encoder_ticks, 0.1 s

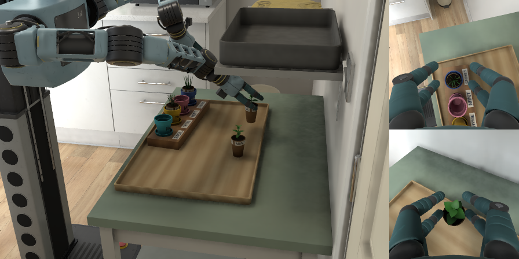R joints 91 -8 -119 58 -126 33 -19, 639 151 120, 67 38 -64, 49 -87 0, 28, tips 19 -23 130, 19 21 130, -19 27 131, -19 -27 131. L joints 115 55 -117 129 -101 103 56, 397 288 194, 13 50 -85, 97 -25 1, 51, tips 18 33 131, 19 -34 131, -19 -34 131, -19 34 131. Torso joints 680. Base. Camera 768 -1251 712, -20 87 -45, 98 22 -2
3080,1953,699,2714,616,2419,1827,28,19,-23,130,19,21,130,-19,27,131,-19,-27,131,3354,2670,718,3520,903,3215,2690,51,18,33,131,19,-34,131,-19,-34,131,-19,34,131,680,0,0,2048

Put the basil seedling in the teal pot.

3163,2032,725,2923,559,2527,1945,27,19,-23,130,19,21,130,-19,21,130,-19,-20,130,3356,2668,721,3518,908,3219,2690,51,18,33,131,19,-33,131,-19,-34,131,-19,34,131,680,0,0,2048
